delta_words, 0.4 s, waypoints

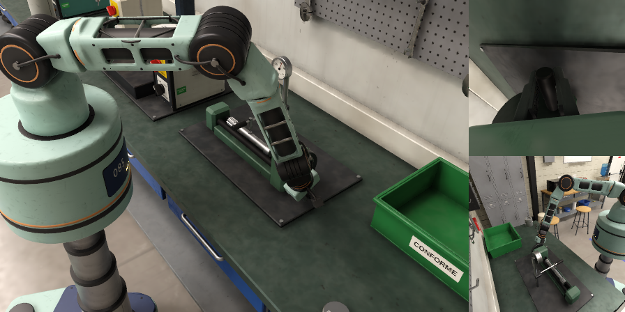R 218 893 913, 32 87 39, -70 49 -51, 19. Camera 919, 0 63 78, 100 0 0

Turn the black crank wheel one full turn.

R right 48 up 4 away 36 tipaway 0 close 19
